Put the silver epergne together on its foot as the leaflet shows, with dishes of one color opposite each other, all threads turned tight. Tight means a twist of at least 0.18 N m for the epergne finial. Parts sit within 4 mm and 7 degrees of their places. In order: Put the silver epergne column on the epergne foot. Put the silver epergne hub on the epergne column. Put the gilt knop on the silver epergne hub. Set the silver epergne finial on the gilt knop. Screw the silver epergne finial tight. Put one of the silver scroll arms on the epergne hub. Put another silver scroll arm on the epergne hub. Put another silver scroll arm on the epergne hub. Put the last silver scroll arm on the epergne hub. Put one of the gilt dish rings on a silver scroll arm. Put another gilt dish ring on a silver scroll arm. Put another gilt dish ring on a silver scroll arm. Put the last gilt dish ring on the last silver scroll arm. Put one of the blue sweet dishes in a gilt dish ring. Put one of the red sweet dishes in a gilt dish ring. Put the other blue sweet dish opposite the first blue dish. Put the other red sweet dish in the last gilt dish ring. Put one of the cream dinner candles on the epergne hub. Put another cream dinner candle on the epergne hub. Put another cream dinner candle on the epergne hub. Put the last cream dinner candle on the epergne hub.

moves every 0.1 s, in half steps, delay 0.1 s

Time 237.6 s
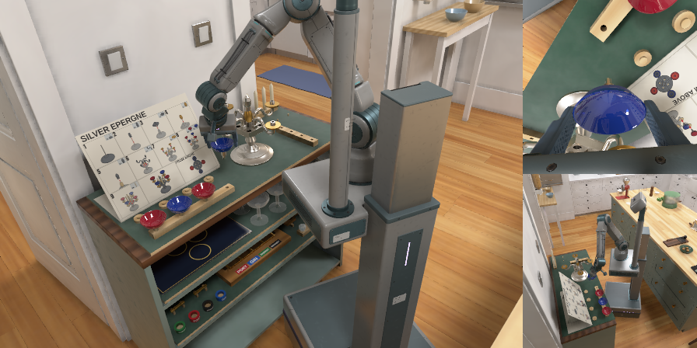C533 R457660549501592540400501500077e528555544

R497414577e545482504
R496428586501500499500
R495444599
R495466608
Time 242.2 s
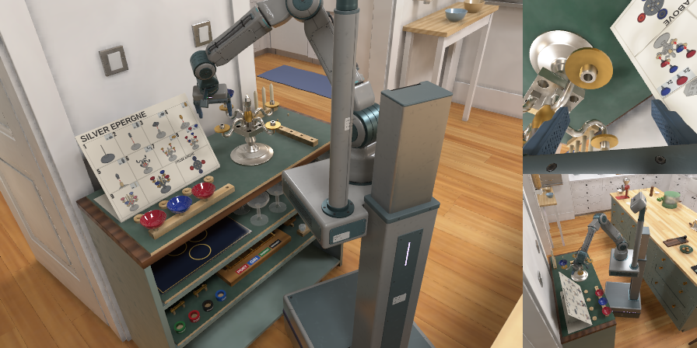C533 R449655578502592540400502500094e526560556

R485536390e460510476
R486534389500500500500e456512470
R488534390e455514469
R488536390501500501500e454518468
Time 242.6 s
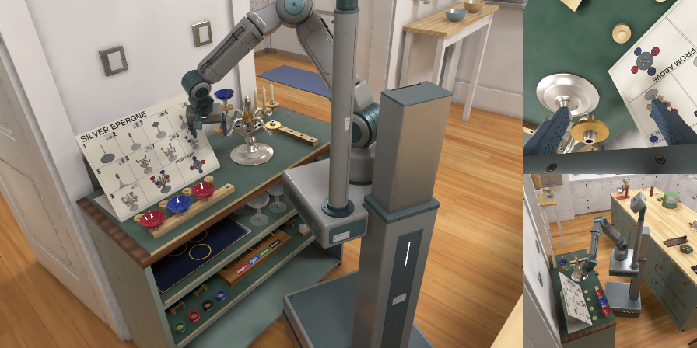C533 R446662556502591540400502500094e519562551

R486536392
R485534390
R486536392499500501500
R488544399
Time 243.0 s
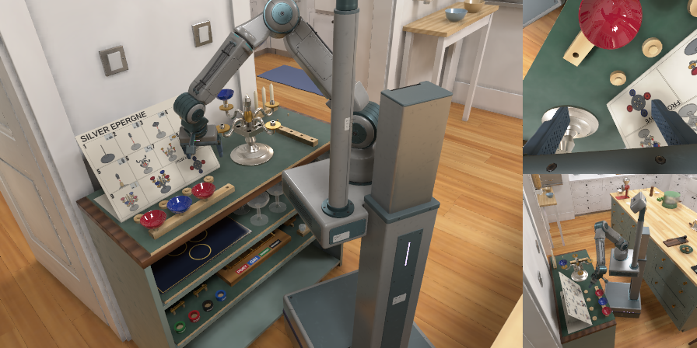C533 R443670534501591541400501500094e508566543

R490552417e447538469
R494556454e457536485
R499548483e472528495
R501526499
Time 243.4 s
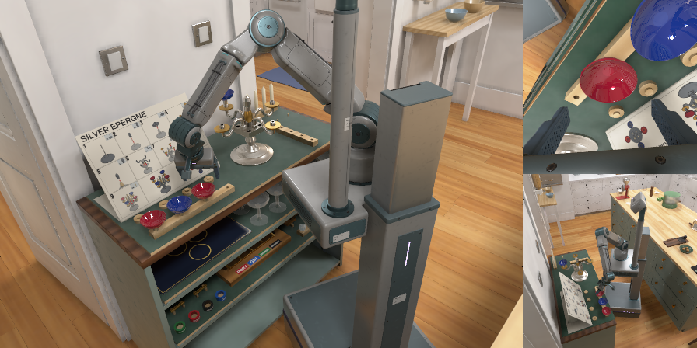C533 R441680520501591541400501500094e498573537

hold
hold
hold
R500518500
R500538500
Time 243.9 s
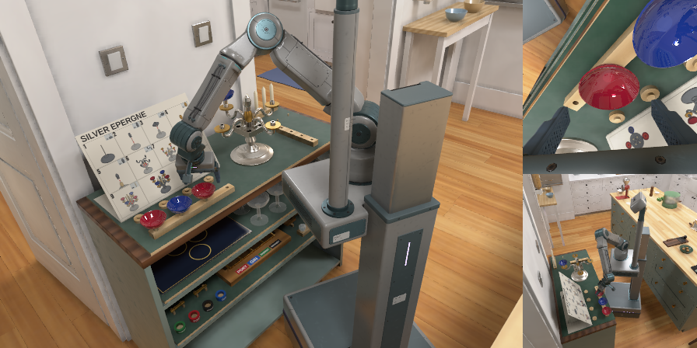C533 R441682519501591541400501500094e496575537

R500550500
R500546500
R500530500
hold
